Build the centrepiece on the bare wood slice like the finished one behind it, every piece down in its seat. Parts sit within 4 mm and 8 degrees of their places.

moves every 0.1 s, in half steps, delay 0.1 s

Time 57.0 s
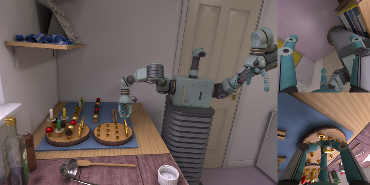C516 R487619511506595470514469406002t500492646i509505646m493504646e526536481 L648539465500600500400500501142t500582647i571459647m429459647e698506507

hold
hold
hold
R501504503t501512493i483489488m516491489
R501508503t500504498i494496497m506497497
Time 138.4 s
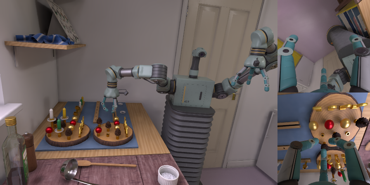C516 R463603503500600500460500408033t500475646i521512646m479512646e529534481 L648539465500600500400500501142t500582647i571459647m429459647e699506507

R365488554e374506558
R366494554e375514565
R367498553e379522571
R369504553e381532576
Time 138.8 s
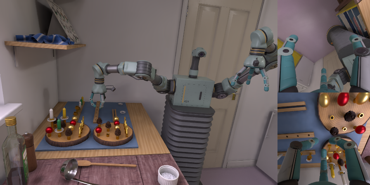C516 R442601511500600500460500408034t500475646i522512647m478513647e508534491 L648539465500600500400500501142t500582647i571459647m429459647e699506507

R369508553e381538585
R369512553e383546595
R372520552e385556606
R376526548
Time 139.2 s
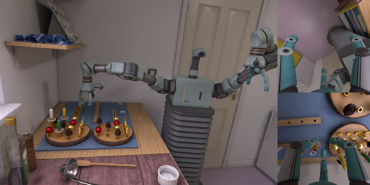C516 R421602520500600500460500408034t500475646i522512647m478513647e489539505 L648539465500600500400500501142t500582647i571459647m429459647e699506507

R394538542
R415548534
R446548524
R472542514
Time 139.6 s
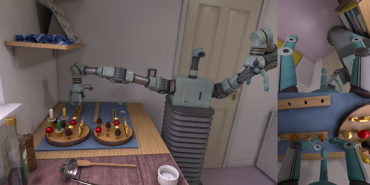C516 R403608527500600500460500408034t500475646i522512647m478513647e473550523 L648539465500600500400500501142t500582647i571459647m429459647e699507507

R491528505
R499520502
hold
R503506503
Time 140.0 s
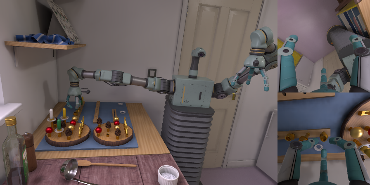C516 R399614529500600500460500408034t500475646i522512647m478513647e469555528 L648539465500600500400500501142t500582647i571459647m429459647e699507507

hold
hold
hold
hold
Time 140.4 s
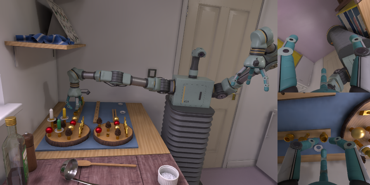C516 R399615529500600500460500408034t500475646i522512647m478513647e469556528 L648539465500600500400500501142t500582647i571459647m429459647e699507507

hold
hold
R504494502
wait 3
R504506502
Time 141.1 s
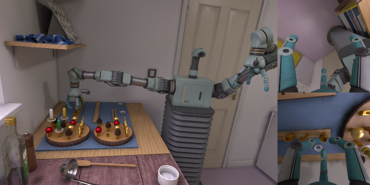C516 R399615529500600500460500408034t500475646i522512647m478513647e470556528 L648539465500600500400500501142t500582647i571459647m429459647e699507507

R504516502
R503532503
R503540503
R503540503501500498500
